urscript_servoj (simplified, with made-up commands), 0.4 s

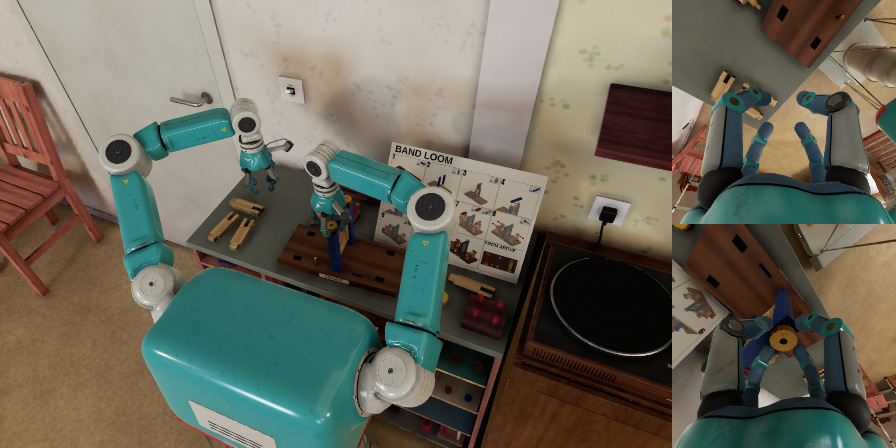R joints 118 24 -80 80 114 -89 -17, 420 41 207, 0 0 -100, -12 99 0, 36, tips 0 -25 123, 26 0 124, 0 25 123, -25 0 123. L joints 120 70 -91 99 -60 93 -46, 451 254 258, 0 0 -100, -14 -99 0, 42, tips 0 27 123, 27 0 123, 0 -28 123, -28 0 123. Torso joints 324. Base. Camera -346 -400 1125, 61 34 -72, 41 -91 -8
right: servoj([2.0595, 0.4218, -1.3888, 1.3927, 1.9973, -1.5612, -0.2920])
right: rq_move(182)
right: set_thumb([0.000, -0.025, 0.123])
right: set_index([0.026, 0.000, 0.124])
right: set_middle([0.000, 0.025, 0.123])
right: set_ring([-0.025, 0.000, 0.123])
left: servoj([2.0958, 1.2250, -1.5892, 1.7249, -1.0514, 1.6253, -0.8044])
left: rq_move(171)
left: set_thumb([0.000, 0.027, 0.123])
left: set_index([0.027, 0.000, 0.123])
left: set_middle([0.000, -0.028, 0.123])
left: set_ring([-0.028, 0.000, 0.123])
set_torso([0.324])
set_base([0.000, 0.000, 0.0000])

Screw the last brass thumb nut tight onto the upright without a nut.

right: servoj([2.0020, 0.4084, -1.3009, 1.3906, 1.9262, -1.6244, -1.2032])
right: set_thumb([0.000, -0.024, 0.123])
left: servoj([2.0981, 1.2253, -1.5883, 1.7236, -1.0502, 1.6281, -0.8046])
left: rq_move(170)
left: set_thumb([0.000, 0.028, 0.123])
left: set_index([0.028, 0.000, 0.123])
left: set_ring([-0.027, 0.000, 0.123])
set_torso([0.323])
